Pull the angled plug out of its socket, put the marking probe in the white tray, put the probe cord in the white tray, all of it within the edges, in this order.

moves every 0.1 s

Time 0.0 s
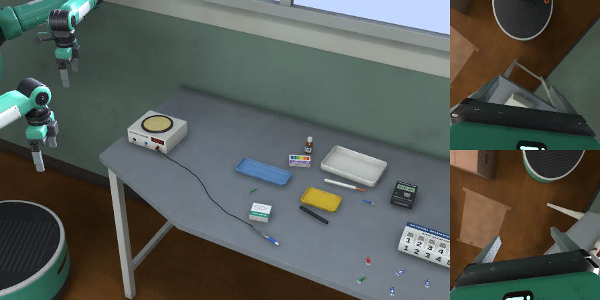C536 R371750588501600500504500600110e305708523 L363745700500600500504500600110e364701792

R499499501 L499499501
B500498501
B501494505
B503488511
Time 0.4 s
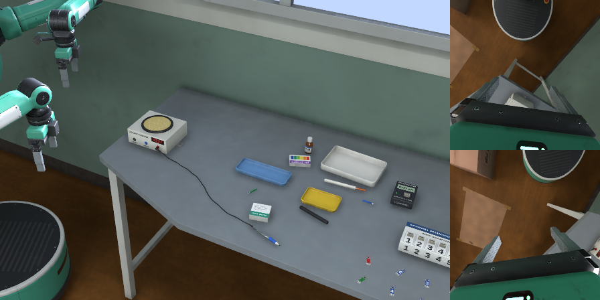C536 R372750588501600500504500600110e306708522 L363745700500600500503500600110e363701791

B505482516
B506475521
B507469526
B509464531
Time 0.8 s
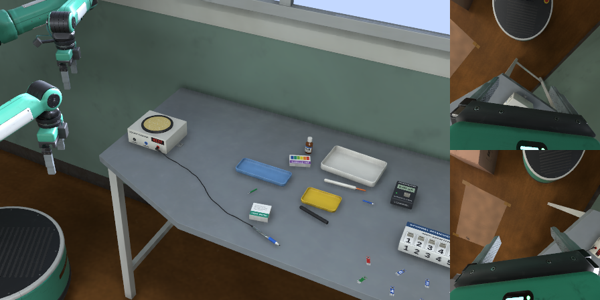C536 R379750585500600500498500600110e317708515 L364745696500600500498500600110e358701788

B511459536
B512454540
B514449544
B515444548
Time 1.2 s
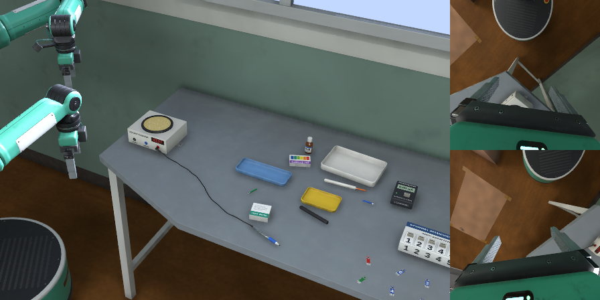C536 R395750580501600500485500599110e340708504 L366745688500600500485500599110e350701779

B516440552
B517437555
B519434558
B520431560
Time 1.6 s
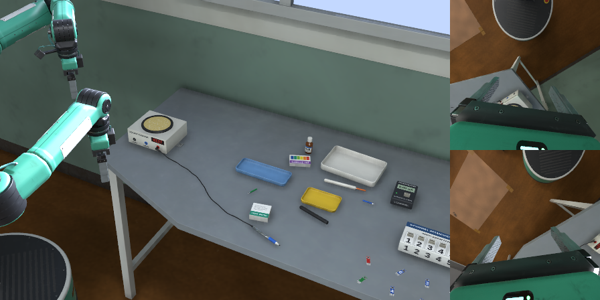C536 R417750577500600500469500595110e373708493 L370745679500600500469500595110e340701767

B520429562
B520428563
B521427564
B521426564
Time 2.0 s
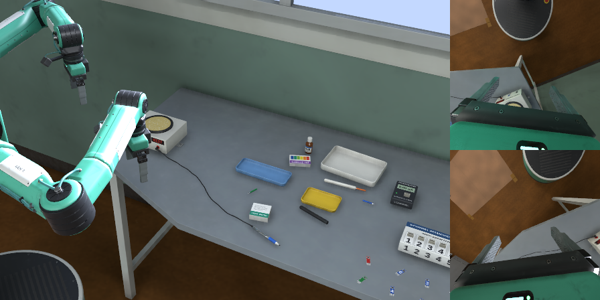C536 R441750577500600500452500588110e414708487 L377745669500600500452500588110e332701750

B521426565
B521426564
B521427563
B520429562
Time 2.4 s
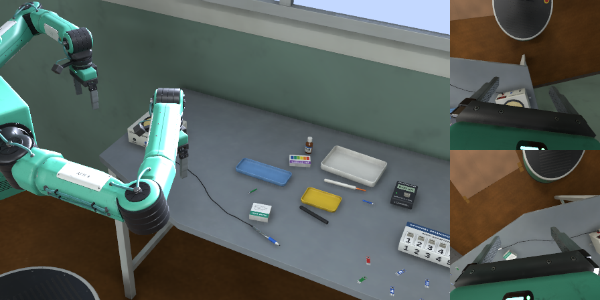C536 R466750582500600501437500578110e455708488 L386745660500600500437499578110e326701732

B520431561
B519434558
B518437555
B516440552
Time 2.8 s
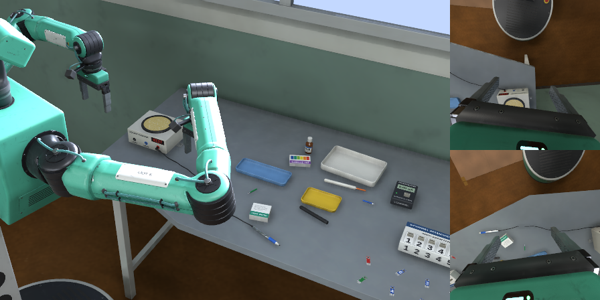C536 R487750591500600501425500566110e493708497 L395745655500600500425499566110e324701715

B515444549
B514448546
B513451543
B510457536
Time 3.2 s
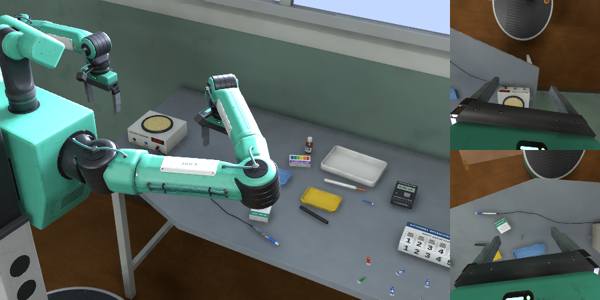C536 R499750600500600500418500557110e520709506 L401745653500600500418500557110e325700701

B509463530
B508469526
B507476522
B505482517
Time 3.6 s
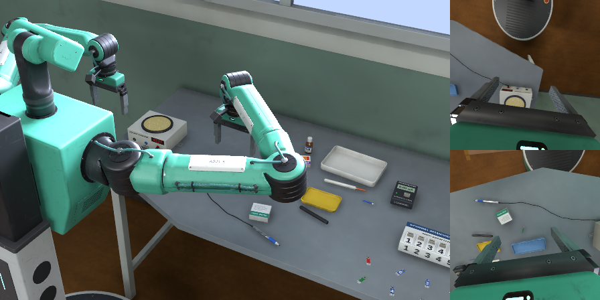C536 R509750606500600500413500550110e536709514 L407745650500600500413500550110e326700693

B503487511
B501493506
hold
hold
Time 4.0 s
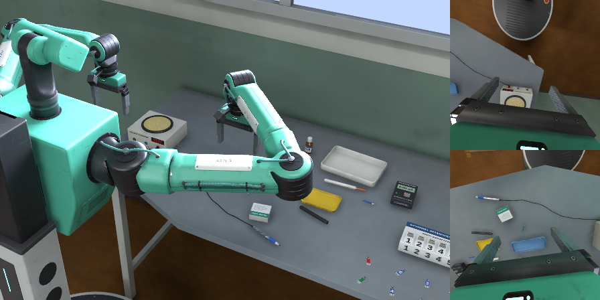C536 R511750606500600501412500548110e541709516 L407745649500600500412500548110e327700690

hold
hold
hold
hold
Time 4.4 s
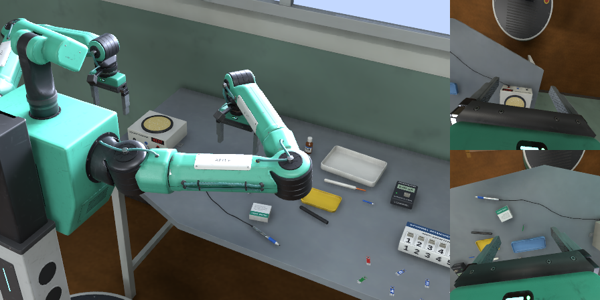C536 R511750607500600500412500548110e540709516 L407745649500600500412500548110e327700690

hold
R500501498500501500497 L500501499500500500494
R501502496500504500500 L503505500501499497500
R503504493500508500494 L507510501501498493487
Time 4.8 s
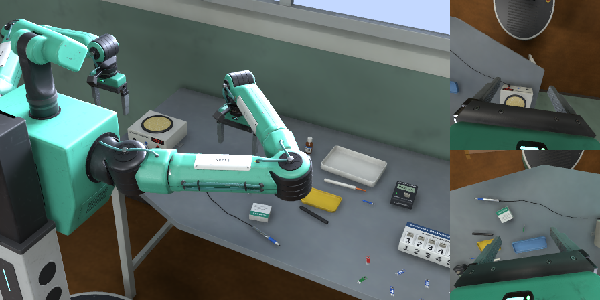C536 R511750606500600500414500552102e540709515 L408746650503600501412502547094e327701690

R505506489500513500500 L511517504501497488500
R506508487500517500495 L515522506502496485486
R506509486500519500500 L516525507502496483500
R507509486500520500495 L517524507503496482487
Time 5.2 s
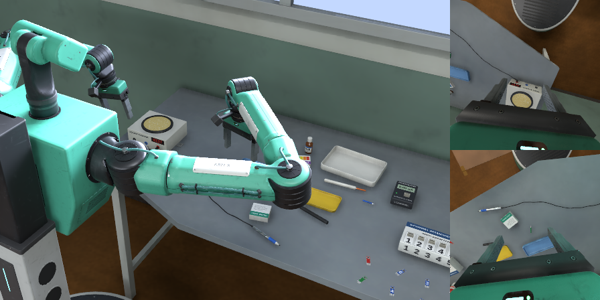C536 R513754601500600500429500571092e539711510 L414755653524597504412520543067e321709691

R507509485500520500500 L516524508503496482500
R507509485500519500494 L516523508502495483487
R507509485500519500500 L516524507502495483500
R507509486500519500495 L516524507502496482487
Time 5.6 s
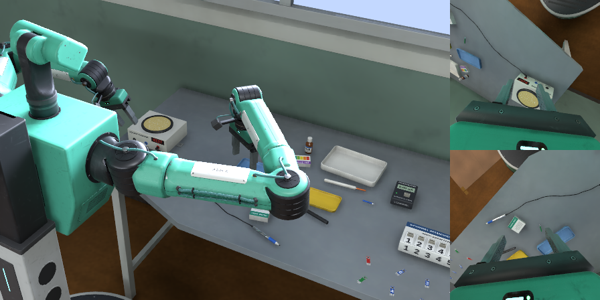C536 R516757596500600500452500588081e538713503 L420765657546588510417539539041e313721690

R506509486500520500500 L516523507503496482500
R506508486500520500495 L515522508503495482486
R507508486500519500500 L514521507502495482500
R507509486500519500495 L513522507502496483497e479530489
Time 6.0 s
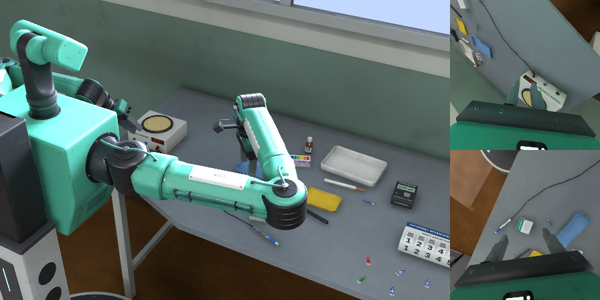C536 R519760591500600500479500598071e536715497 L426774660566573516427558535020e306734687

R506509485500519500500 L512526508502497487500
R507509485500519500494 L511530509501498492500
R507509486500519500500 L509533509
R507509486500519500500 L507532508
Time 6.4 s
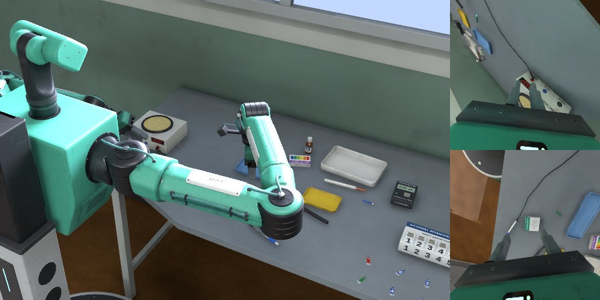C536 R521763586500600500503500600065e533717491 L430785664572567519432564535021e303745684

R505507488500516500500 L505526506
R504505491500511500500 L504518504501500500500
R502503495500506500500 L502509501
R501502497500502500497 L501503500
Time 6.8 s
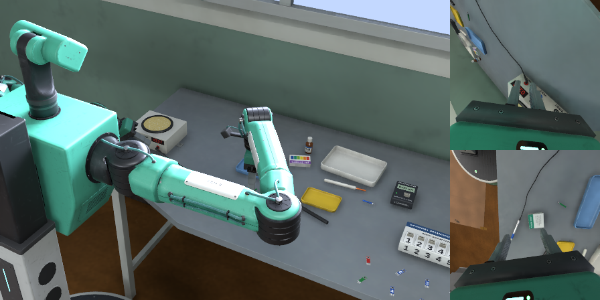C536 R523766583500600500521500598065e532718487 L431793667572566519432564535021e304749683

hold
R500500499
L500500498
hold
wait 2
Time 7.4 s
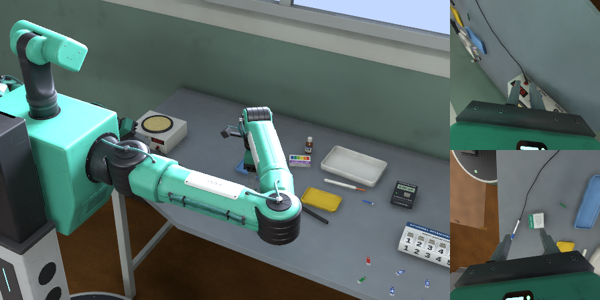C536 R523766583500600500520500598062e532718487 L431793667572566519432564535021e304749683

R501501498
R501501497 L501501497
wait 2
R501501498 L500500498
hold
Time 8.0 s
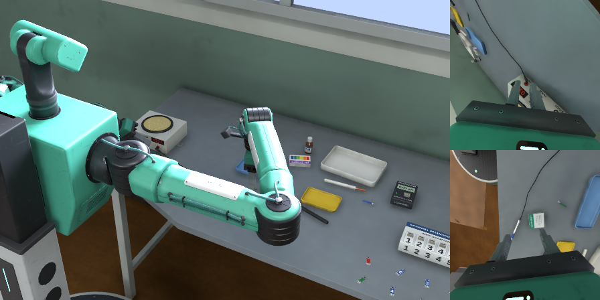C536 R523766582500600500520500598062e531718487 L431793666572566519432564535021e304750683

hold
L503502500
L506505502
L509509505500501500500
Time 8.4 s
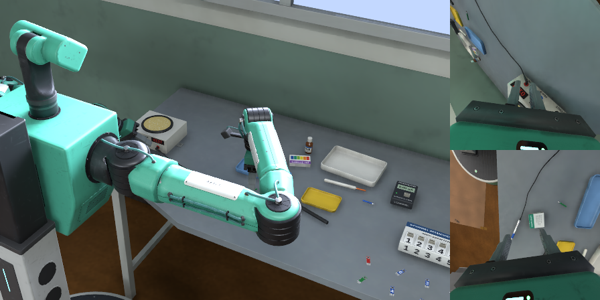C536 R523766582500600500520500598062e531718487 L433794667572566519432564535021e305750683

L511512506
L512513506500501500500
L511512506
L510510504
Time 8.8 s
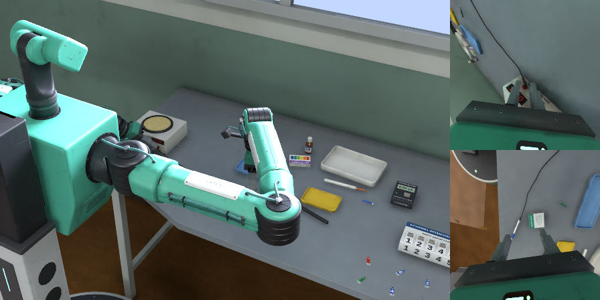C536 R523766582500600500520500598062e531718487 L437799671573566518432564536021e308752683

L509508501
L507506500
L504504500
hold
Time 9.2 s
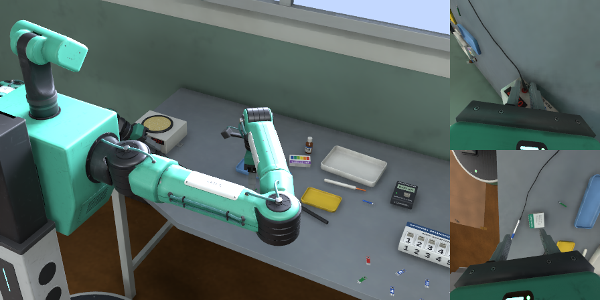C536 R523766582500600500520500598062e531718487 L439802671573566518432564536021e311754683

L501501499
L501500498500500500480
hold
hold
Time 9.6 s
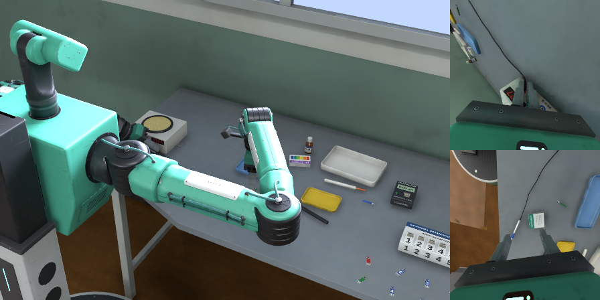C536 R523766582500600500520500598062e531718487 L439802671572567518432564536007e311754683

hold
R501501498500501500497
R501502496500504500500 L500500496
R503504494501507500494 L499500494
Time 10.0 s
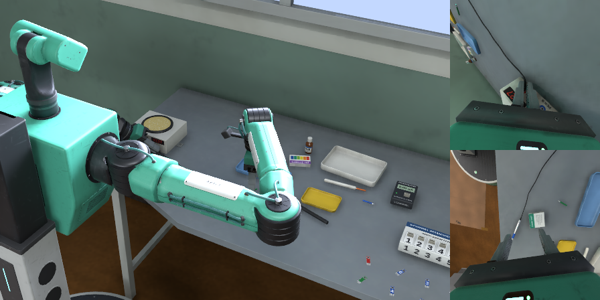C536 R523766582500600500523500597059e531718486 L439802671572567518432564536007e311754683

R504506490501512500500 L497500490
R505507487500516500494 L495499486
R506508486500518500500 L495496482e497498500
R506509487500518500494 L497491482e499496501
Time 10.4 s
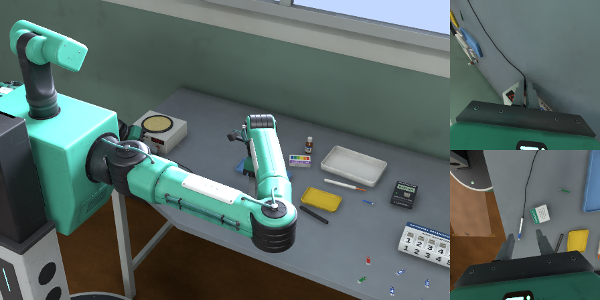C536 R525769577500600500545500589041e529718482 L438801666573566518432564536007e310755682

R506510488500518500500 L500485482e502495503
R506510489500518500493 L503480481
R506512489500519499500 L503480483
R505514490500517499500 L503485487
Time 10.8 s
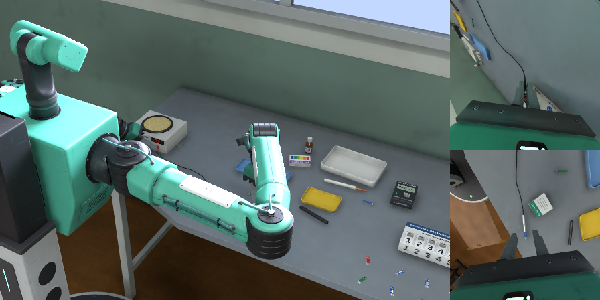C536 R528773573501600500567500574034e526719477 L438793660573566518432564536007e313753684

R505521490500511500500 L501493492
R505528491e502503503 Le498498500
R505534492500501500500
R505536494
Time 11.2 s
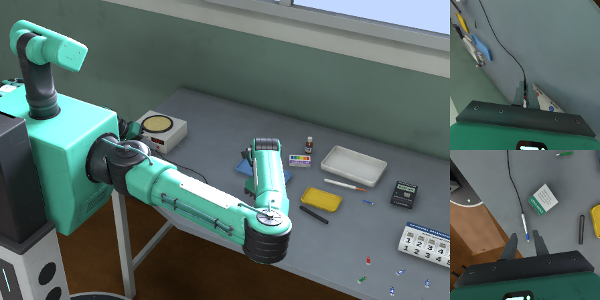C536 R530785570501600500572500569034e524720475 L439792659573566518432564536007e314753684

R503531495
R502522497
R501512498
hold
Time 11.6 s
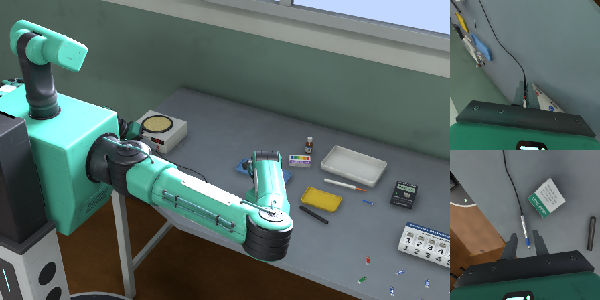C536 R531793570501600500572500569034e525719476 L439792659573566518432564536007e314753684

hold
hold
R501505498
R503512497501501500500
R504520495
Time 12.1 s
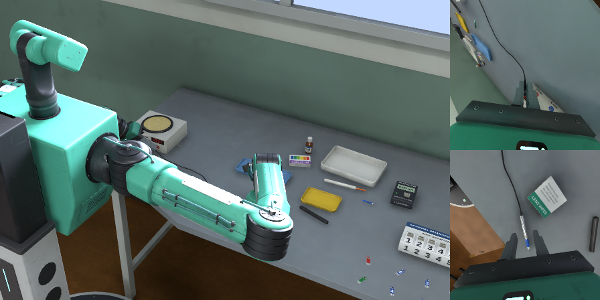C536 R531796569501600500572499569034e525719476 L439792659573566518432564536007e314753684

R505525494500502501500
R504523496500501501500
R502518498
R501513498
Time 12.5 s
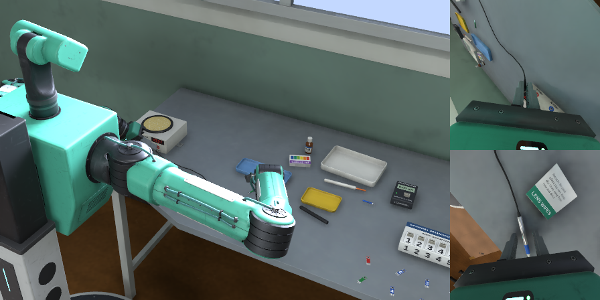C536 R532805568500600500573500568034e526719477 L439792659573566518432564536007e314753684

R500508498
R500504499
hold
hold
R500502499500500500466
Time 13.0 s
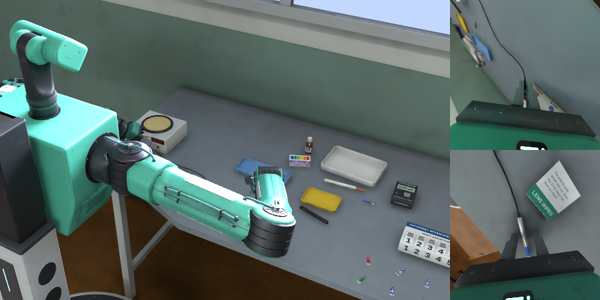C536 R532806568500600500573500568034e526719478 L439792659573566518432564536007e314753684

hold
hold
hold
hold
hold
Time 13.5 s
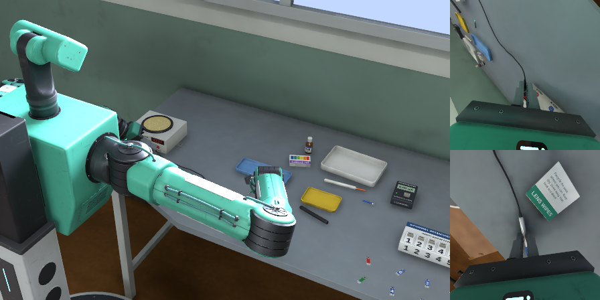C536 R532806568500600500573500568009e526719478 L439792659573566518432564536007e314753684

R500492498 L500496499500501501500
R500480498 L499490500501501503500
R501465499 L497481501501501505500
R500455499e497504498 L495475502502501508500
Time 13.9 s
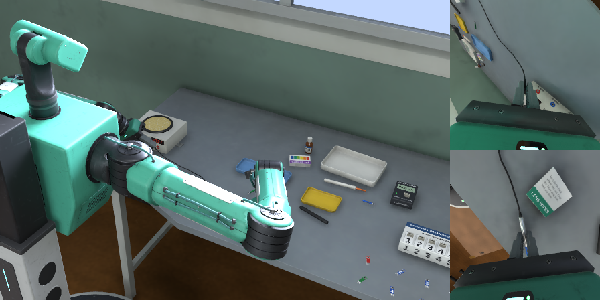C536 R532800568500600500573500568009e525719475 L438789659571568518431562537007e315749686

R499451500 L494470504502501509500
R498452503 L495468503502501510500
R496457509 L495467503502502510500
R494462516 L494468504502502510500
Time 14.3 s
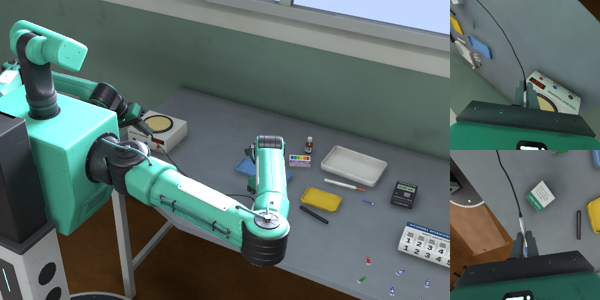C536 R531778570500600501573500568009e524720474 L435775662561577518424551540006e319735690

R491468524 L494468505502501510500
R487473531500499500500 L494467504502501510500
R484479538 L494467504502501510500
R483483542 L494466504502502510500e503470502
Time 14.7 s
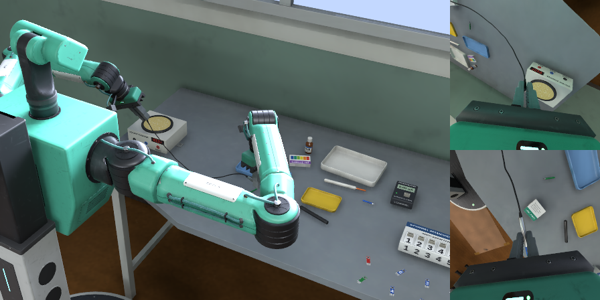C536 R526766583500600500573500568009e532718487 L433761664550585519418539542006e322722692

R482484544 L494466504502502510500e503470500
R481485544 L494467504502501510500e503473500
R481485545501499500500e518485563 L494467503502501509500e505476498
R482484545 L494466504502501509500
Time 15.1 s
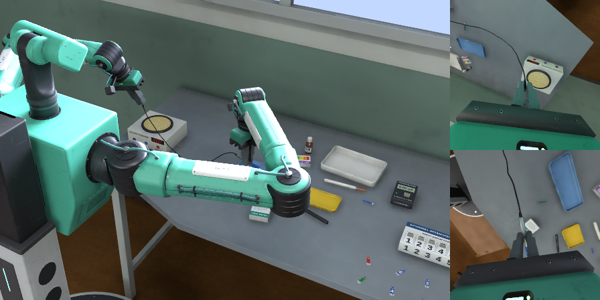C536 R517759602500600500573500569009e539713509 L430747666538590520414526545006e326709691

R482484545 L493466504502502510500
R481485544500499501500 L493467504502502510500
R481485544 L494466504502501510500
R482484545 L494467504502501510500
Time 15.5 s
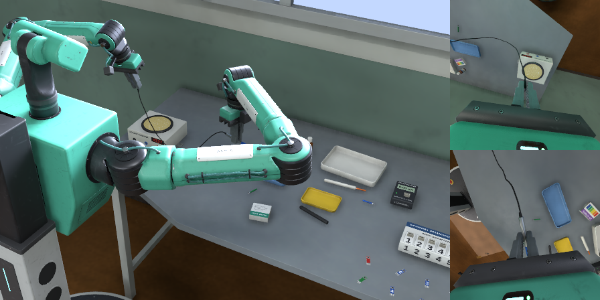C536 R510753619499600499572501570009e542707531 L427735669527594522413515547006e329698690

R482484545e495485562 L495468503502501509500
R482485543501499500500e492484558 L495470503502501508500
R485488534 L496477502502501506500
R490491523 L497486500501501504500
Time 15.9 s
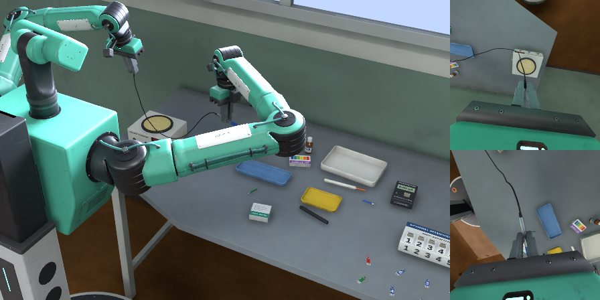C536 R501746639500600500571501570009e539701551 L424721671515596523413502549006e333689688

R495496511 L499494499
hold
L501500498
R501500498
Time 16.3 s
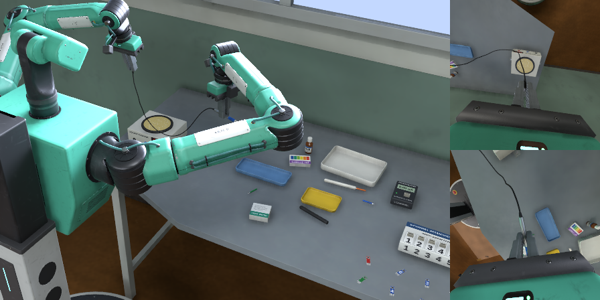C536 R500745642499600500571500570009e538700554 L424719671514596523413500549006e333688688

hold
hold
hold
B503497498
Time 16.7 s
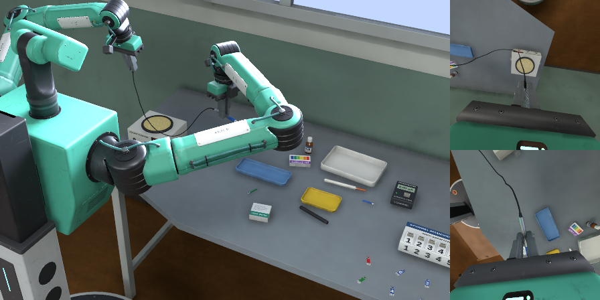C536 R500745642500600500571500570009e538700554 L424719671514596523413500549006e333688688

B507490494
B513482488
B518474483
B524467479
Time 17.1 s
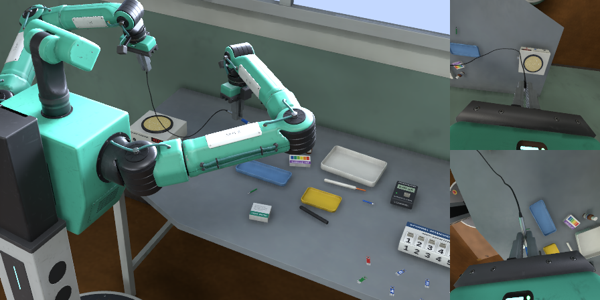C536 R513745639500600500574500567009e546700550 L439719671515596523415501552006e346688690

B528460475
B532454471
B535449468
B538446465
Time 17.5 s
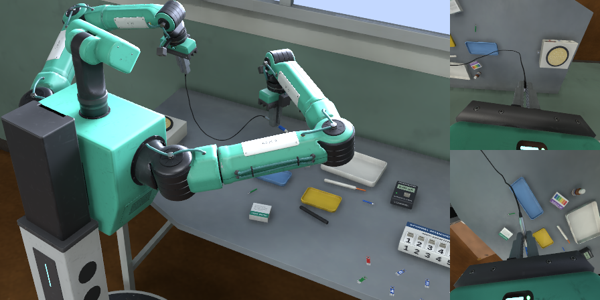C536 R545745629500600500579500561009e569700539 L473719666517596522420500559006e380688694

B539443463
B540441462
B541440463
B541441463
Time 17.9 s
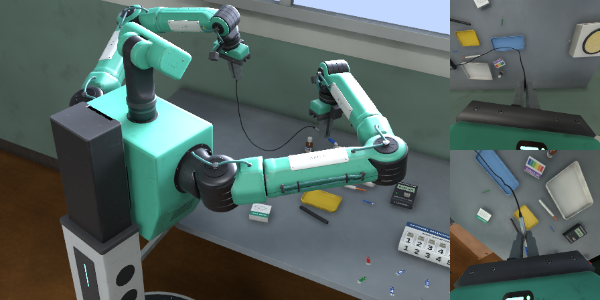C536 R582745613499600500585500552009e596700523 L515720659519596519426501568006e423689696

B540443463
B537446465
B535449468
B532454471
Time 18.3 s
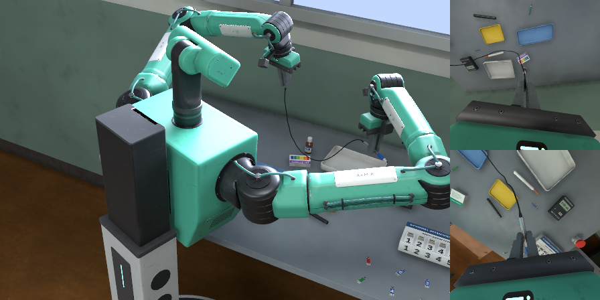C536 R612745597499600501590500544009e620700504 L549720648520596518433500574006e466689693

B528461474
B523468479
B518475484
B512482489
